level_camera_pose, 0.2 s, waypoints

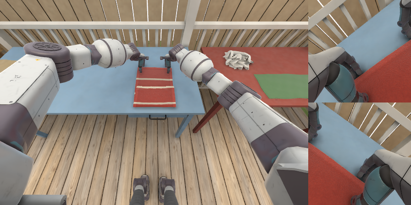R 116 683 773, -1 100 -3, -6 3 100, 54, tips 21 21 154, 30 95 155, 6 95 154. L -107 683 780, 0 100 -2, -13 -2 -99, 54, tips 21 -21 153, 30 -96 154, 6 -96 154. Base. Head 0 58. Camera 1504, 0 85 53, 100 0 0
R529671443499600497494503600054t500500500i500500500m500500500 L473671445500600498487498401054t500500500i500500500m500500500 B500500500 E500500

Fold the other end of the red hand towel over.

R529672442499600498494502600044t500506500i500495500m500496500 L473672444500600498487498401045t500495500i500505500m500504500
